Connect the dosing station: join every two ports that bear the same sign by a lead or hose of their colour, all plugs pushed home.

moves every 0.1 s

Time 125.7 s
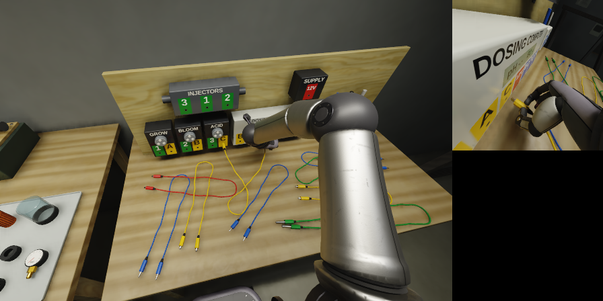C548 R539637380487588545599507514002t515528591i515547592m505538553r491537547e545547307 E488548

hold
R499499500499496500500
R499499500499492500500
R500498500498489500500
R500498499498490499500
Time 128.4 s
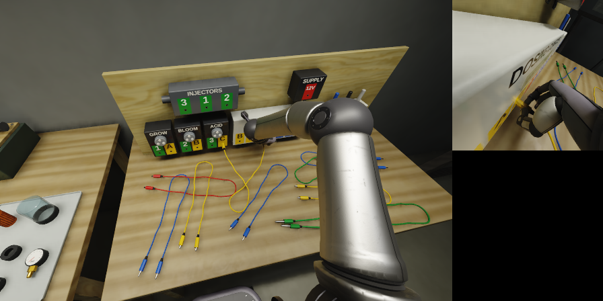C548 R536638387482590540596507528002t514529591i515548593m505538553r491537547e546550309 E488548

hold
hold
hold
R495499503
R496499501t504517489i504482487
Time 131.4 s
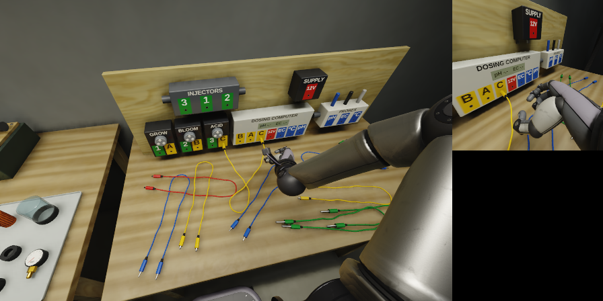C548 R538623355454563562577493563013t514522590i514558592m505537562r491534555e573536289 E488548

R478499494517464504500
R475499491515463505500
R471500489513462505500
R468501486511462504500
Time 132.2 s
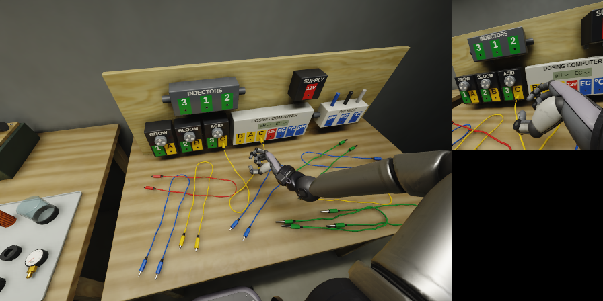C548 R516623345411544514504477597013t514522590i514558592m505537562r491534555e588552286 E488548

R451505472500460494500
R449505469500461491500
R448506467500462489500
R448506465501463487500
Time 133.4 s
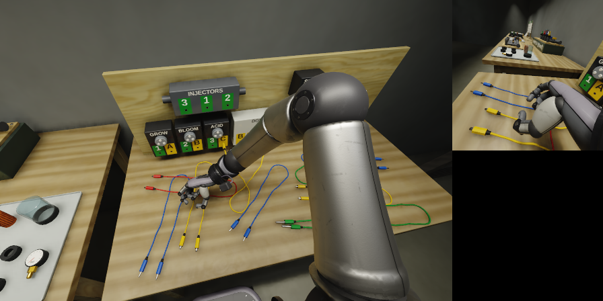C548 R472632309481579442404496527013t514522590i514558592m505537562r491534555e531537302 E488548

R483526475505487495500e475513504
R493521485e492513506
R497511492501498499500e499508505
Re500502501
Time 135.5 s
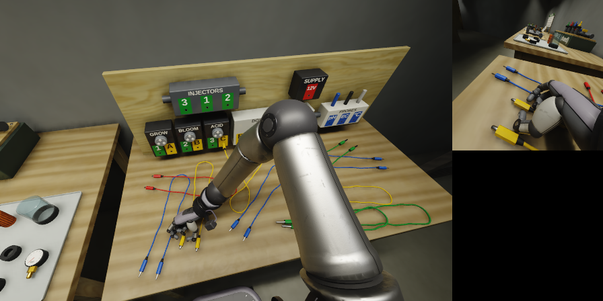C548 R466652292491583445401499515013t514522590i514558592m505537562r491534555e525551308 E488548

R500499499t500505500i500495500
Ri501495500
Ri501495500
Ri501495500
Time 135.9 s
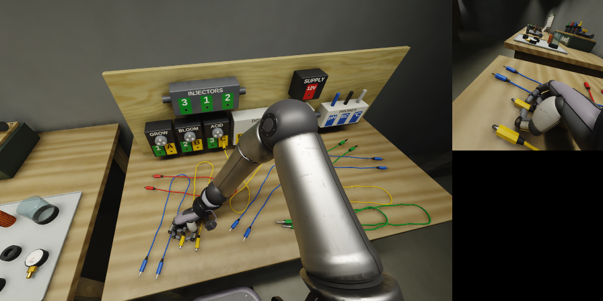C548 R466652292491583445401499515005t515526590i515551592m505537562r491534555e525551308 E488548

Rt500501500i500495500
Rt500502500i500495500
Rt500500499i500498498
Rt500504498i501495497m500500498r500500498
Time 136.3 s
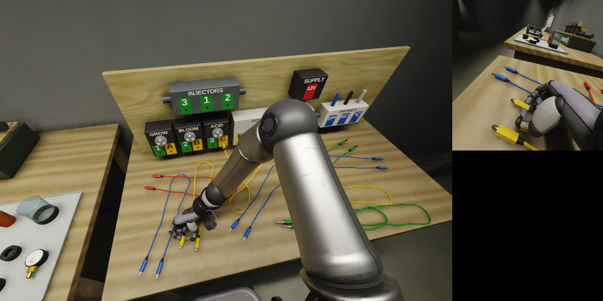C548 R466652292491583445401499515004t514526590i515548592m505537562r491534555e525551308 E488548

Rt501508496i502492495m500500497
Rt501510495i502491495r500500497
Rt501510496m500500497
Ri501491495r500500498
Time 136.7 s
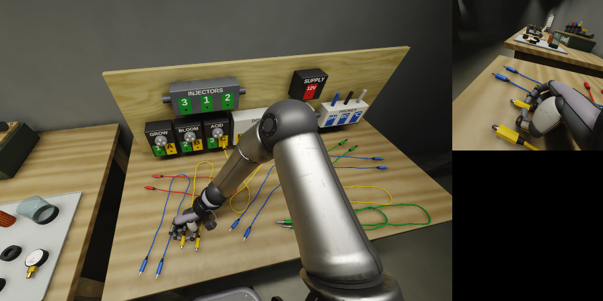C548 R466652292491583445401499515002t514527590i517547591m506537558r491534552e525551308 E488548

R500498500m500500497r500500498
R500496500r500500498
R500494499
R499493499m500500498r500501498
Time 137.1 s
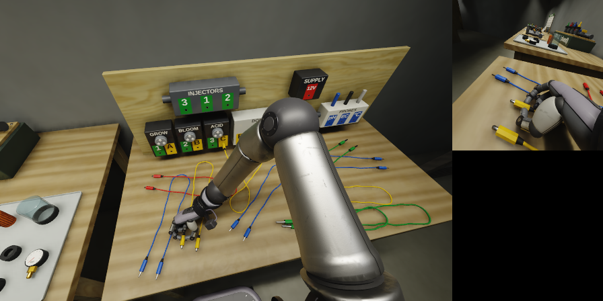C548 R466651292491583445401499515002t514527590i517547591m506537556r491534550e525550307 E488548

R499494499
hold
Rm500501498r500501499
hold
hold
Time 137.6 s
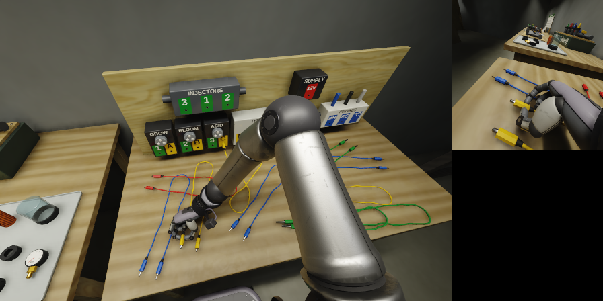C548 R466649292491583445401499515002t514527590i517547591m506538553r491536548e525549307 E488548

hold
hold
R500500500
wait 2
R500490499t502512494i501489493r500501499e504493498
R499479499499500500500t503519489i502483488m500500501
R499466500495500501500t504522486i504480485
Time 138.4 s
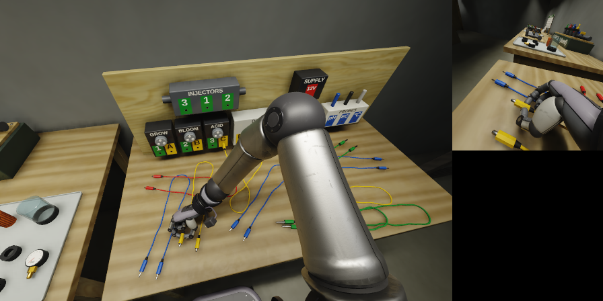C548 R466646292491582444401499515002t514528590i516547591m506538553r491536547e526547306 E488548

R500459501490501502500t504523486i505479484
R502451506483504503500m500500499
R504447513479509503500t504522485i505479483e512478488
R509452524479516504500
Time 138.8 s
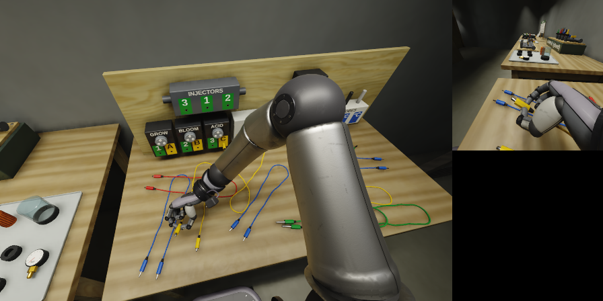C548 R467629295484570431402500522001t515529590i515547592m506538553r491536547e527538301 E488548

R512461533481524504500
R516471538484529505500
R516477541486532505500
R517480540488532506500
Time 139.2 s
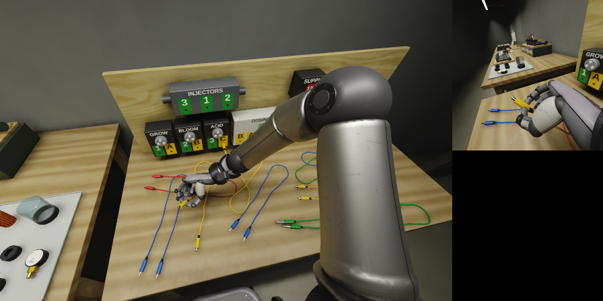C548 R470620306461557427412501548001t515529590i516547592m506538552r491536547e538535300 E488548

R517481540490533506500e541499495
R518482539492533506500e543499492
R519482538494534506500
R520482536496534507500
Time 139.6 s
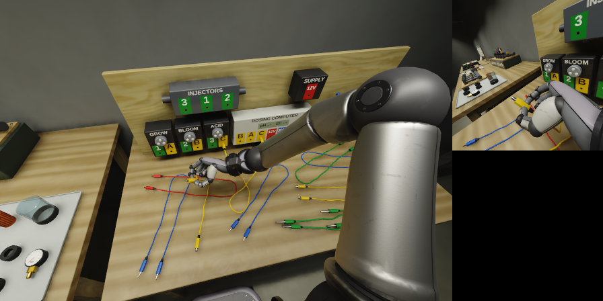C548 R476612322428545446441502581001t515529590i515547592m506538552r491536547e551534298 E488548

R520483535498534507500
R520485533499534506500
R520486531500534505500
R521488529501534503500
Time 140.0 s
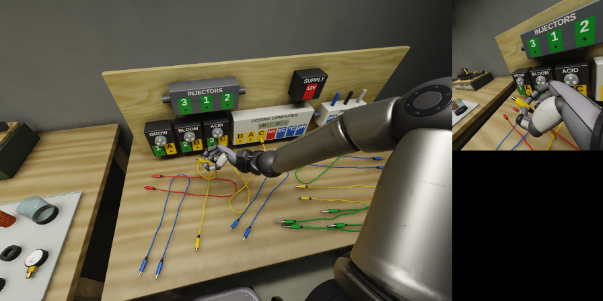C548 R482607334410538478477500597001t515529590i515547592m506538552r491536547e564535294 E488548

R521490527501535501500t502521486i505478482
R522492526502535499500
R523495524502536498500
R524497522502536496500e459477494
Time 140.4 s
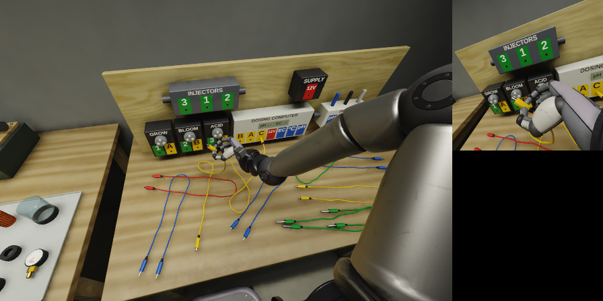C548 R490604344409539516517498599001t514529590i516547592m506538552r491536547e560529291 E488548

R524500519501535494500
R524503515500535492500
R524506513498535491500
R524509510496534490500
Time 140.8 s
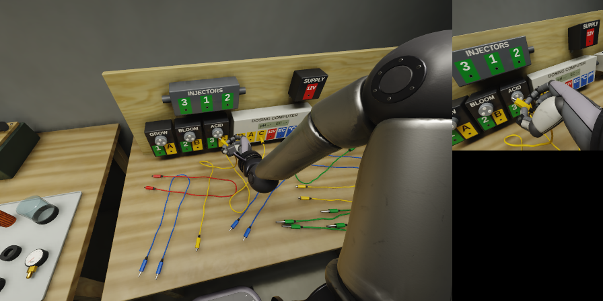C548 R499606351427547549554496584001t514529590i516547592m506538552r491536547e545523289 E488548

R523512507493533490500
R523517504491533491500
R522520502489533492500
R523525500487532493500
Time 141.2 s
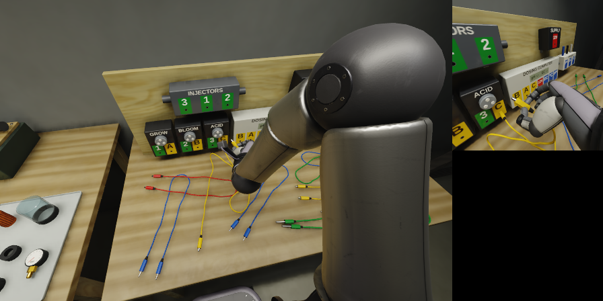C548 R509612353455559567581496559001t514529590i516547592m506538552r491536547e530521287 E488548

R522527498484531495500
R523531496483531497500
R522534495481530499500
R520538500480528501500
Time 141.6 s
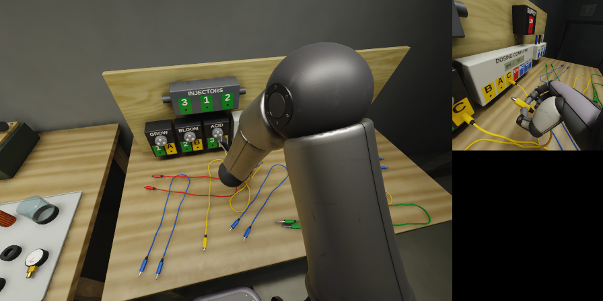C548 R517623352480574564596501528001t514529590i516547592m506538552r491536547e520525289 E488548

R516539508478524502500
R509535520479516501500
R502527527482508500500
R498516522488503500500
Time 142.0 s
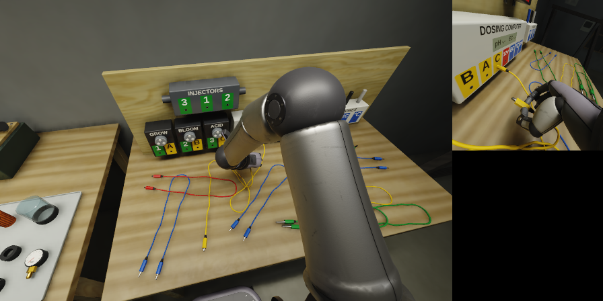C548 R520635358490587548599506509001t514529590i516547592m506538552r491536547e523534298 E488548

hold
hold
hold
hold
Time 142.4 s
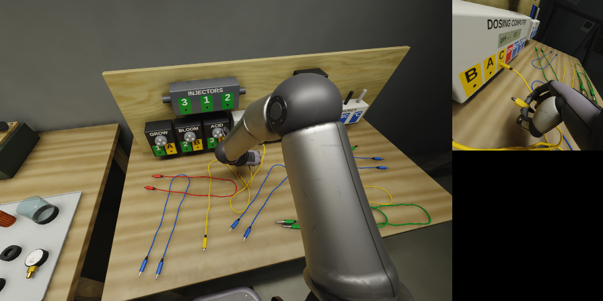C548 R520636360490588546599507508001t514529590i516547592m506538552r491536547e525537301 E488548

hold
hold
hold
R499498500
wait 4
Rt502521486i505478481
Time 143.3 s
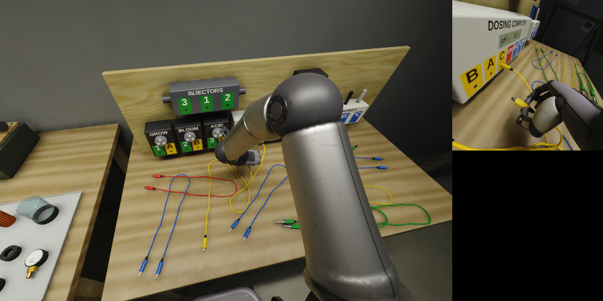C548 R520636360490588546599507508001t514529590i516547592m506538552r491536547e525537300 E488548

R499500503499499499500
R496501514494497499500
R494502525490495499500
R492503532489495499500
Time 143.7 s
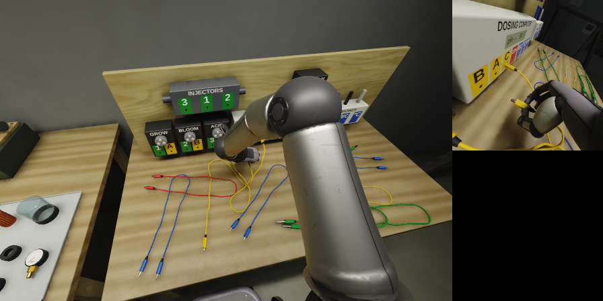C548 R519636363490590542599506510001t512529590i516547592m506538552r491536547e527539303 E488548

R493503533490495499500
R493502529493497499500
R494501523
R496501514
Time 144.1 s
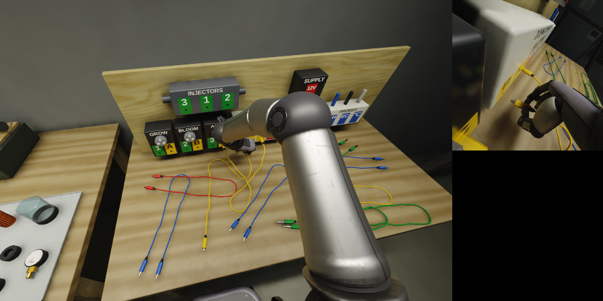C548 R517637373489594531599507514001t512529590i516547592m506538552r491536547e528548307 E488548

R498500506
R499499501
hold
hold
R499499502504506500500
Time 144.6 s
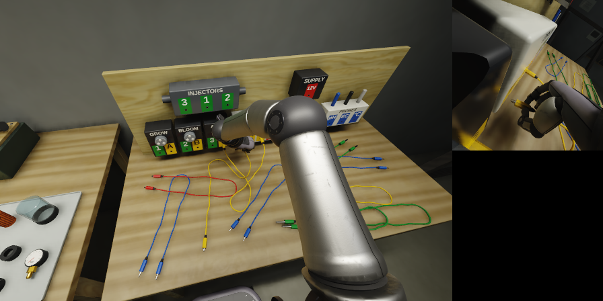C548 R516638376489594531599507514001t512529590i516547592m506538552r491536547e528549308 E488548

R498499504507511501500
R498499505506510501500
R498499505504506500500
R498499505504502500500
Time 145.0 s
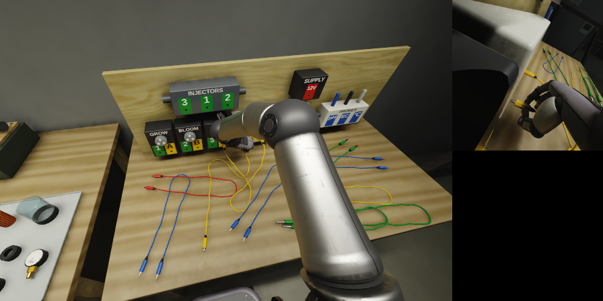C548 R516638378492592538600507504001t512529590i516547592m506538552r491536547e526551308 E488548

R496499505507501500500
R495499505510500501500
R494499506512501501500
R493499508510500500500
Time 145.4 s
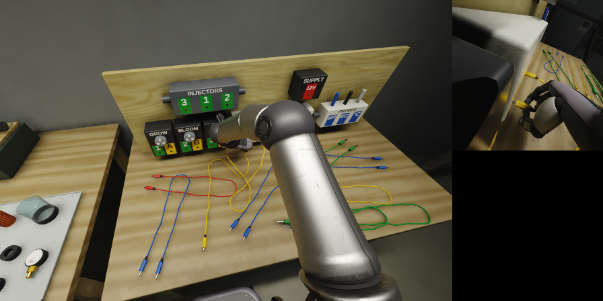C548 R515638380492588546600507504000t510529590i516547592m506538552r491536547e523551308 E488548

R492498509508500500500
R492498510
R493497512t507520488
R495498511
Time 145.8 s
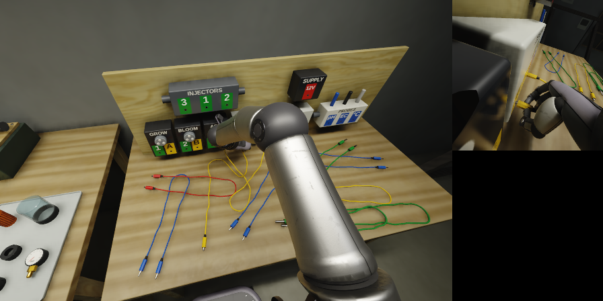C548 R514638382493585552600507503000t509530589i515548592m506538552r491536547e521552309 E488548

Rt508520487i505478483
R495500509
R494501509
Rt509521487i506477482
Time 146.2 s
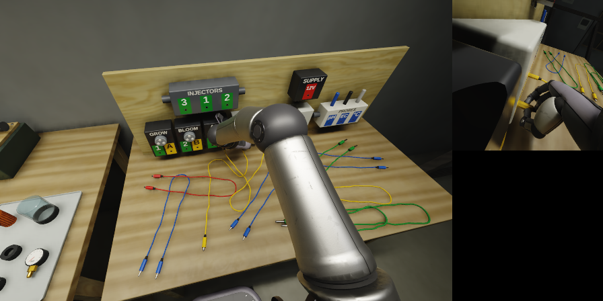C548 R514638382493585552600507503000t509530589i515548592m506538552r491536547e521553309 E488548

R494500505
hold
hold
R495500503
R497499502t507517491i504481488
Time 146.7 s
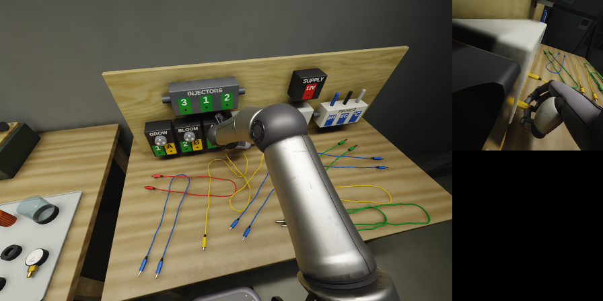C548 R514638382493585552600507503000t509530589i515548592m506538552r491536547e521553309 E488548

R498499500t502506498i501493497
R499499499t500499500i500501500
R499499499t500498500i500502500
R500498498t500496500i500502500
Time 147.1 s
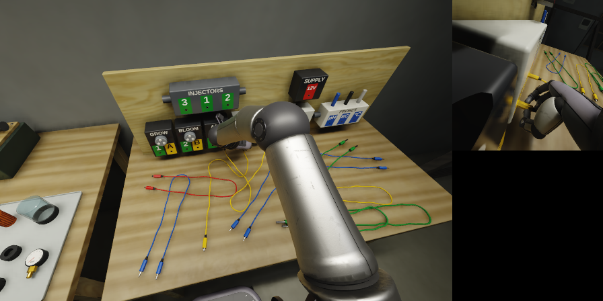C548 R515638382492585552600507504003t509528589i515550593m506538552r491536547e522552308 E488548

R501490493t500495500i500503499e498488495
R502482485501500500500t501496500i499505499m500499503r500499502
R504477473502500500500t503495501i499507499m500499506r500498505
R507477460504500500500t504497501i499505499m500498506r500498505
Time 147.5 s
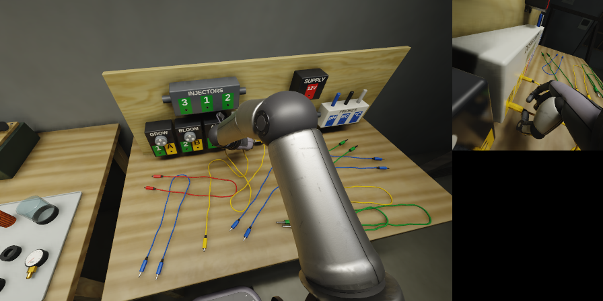C548 R516632376492584553600507504011t511523590i514557592m506537557r491535550e522545305 E488548

R511479446506500500500t504498501i500502500m500500505r500499505
R513480437507501500500m500500504r500499504
R513482438507501500500
R511485447505501500500
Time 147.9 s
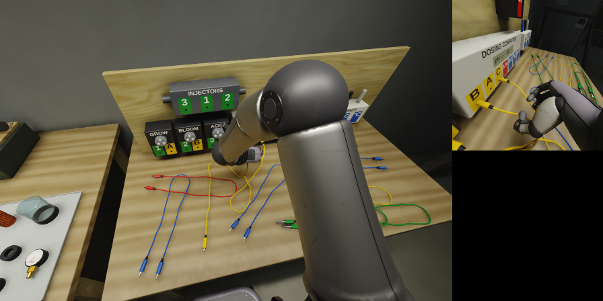C548 R520626357492580560600507504013t514522590i514558592m506536561r492534555e521531295 E488548

R508490466503501500500m500500501
R504495483
hold
hold
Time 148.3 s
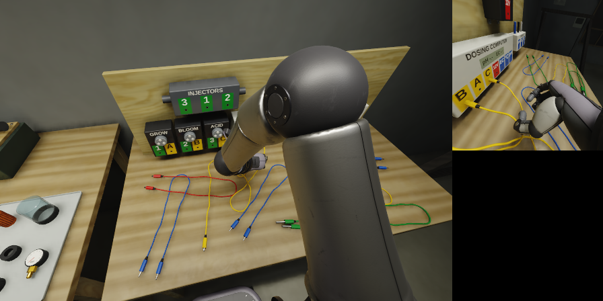C548 R522624351492578562600507504013t514522590i514558592m506536562r492533555e520526290 E488548

hold
R489492489498492499500
R477485479496484499500
R462477469494474499500e502474468
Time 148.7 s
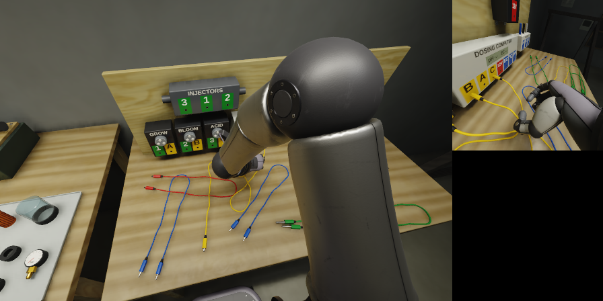C548 R517621347487580558599506514013t514522590i514558592m506536562r492533555e521523287 E488548

R451475466491468498500
R443480469489463497500
R438487477489462495500
R433497489491461495500
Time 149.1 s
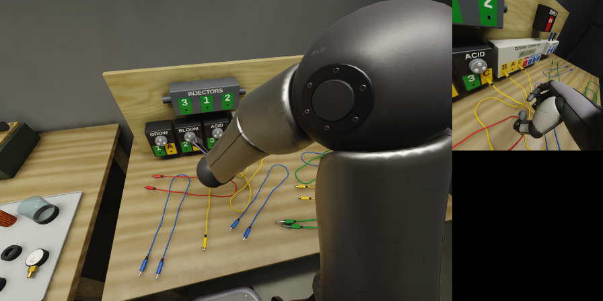C548 R498616337469587539585507552013t514522590i514558592m506536562r492533555e523516278 E488548

R429505499493460495500
R426514509496460496500
R426520516500460498500
R426526522504461502500
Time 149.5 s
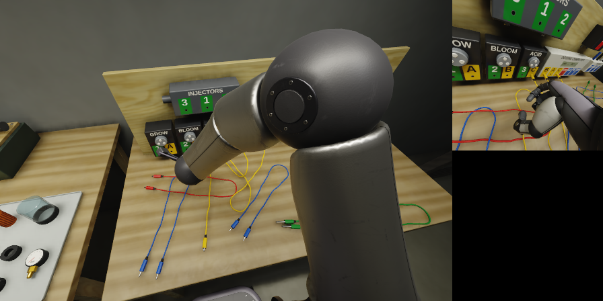C548 R473620339460590519553506585013t514522590i514558592m506536562r492533555e518521283 E488548

R428530525507462505500
R433534526508464508500
R440536525507469510500
R455537518505478508500
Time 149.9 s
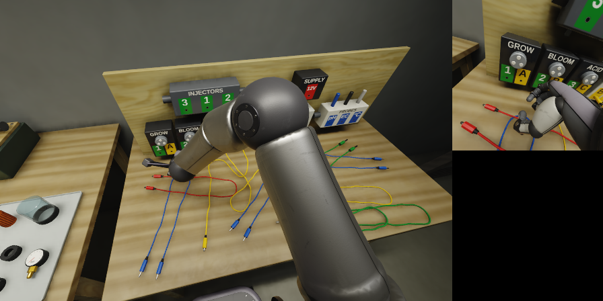C548 R450631347448585506515501599013t514522590i514558592m506536562r491533555e513536296 E488548

R469535511503488506500
R483525505
hold
hold
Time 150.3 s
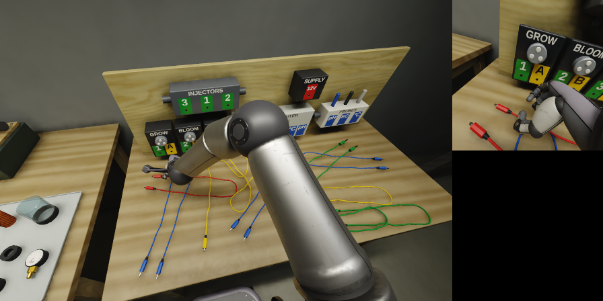C548 R444639349444583504508500600013t514522590i514558592m506536562r492533555e512548302 E488548

R500501499
hold
hold
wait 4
R490506501500499500500
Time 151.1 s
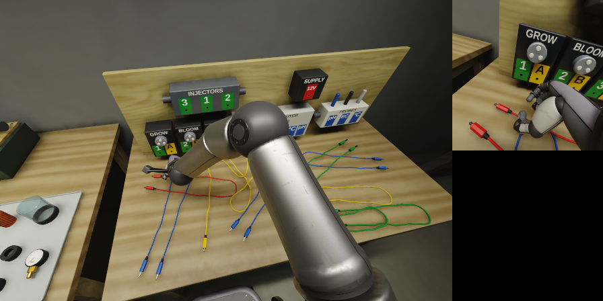C548 R444639349444583504508500600013t514522590i514558592m506536562r491533555e512548303 E488548

R480513502500497500500
R474518503
R475519502500497500500
R482519501e489525503
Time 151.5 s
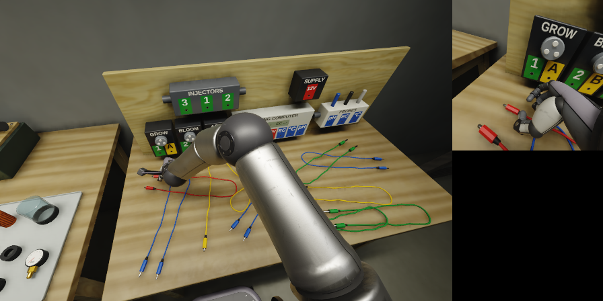C548 R438644349444583503505500600013t514522590i514558592m506536562r491533555e507554303 E488548

R489518501e498524506
R494517500e502522507
R498514500
R499509499
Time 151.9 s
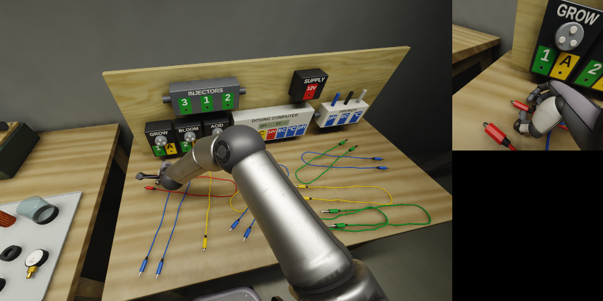C548 R434651350444583502504500600013t514522590i514558592m506536562r492533555e506562304 E488548

hold
hold
Rt501504500i501495500
Rt501505500
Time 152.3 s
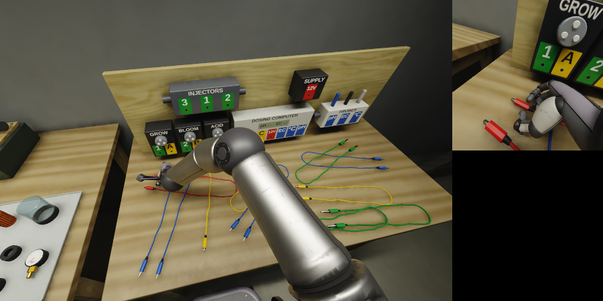C548 R434652350444583502504500600011t514523590i515556592m506536562r492533555e506563305 E488548

Ri500495500
Ri500495500
Ri500495500
Rt500501500i501494500
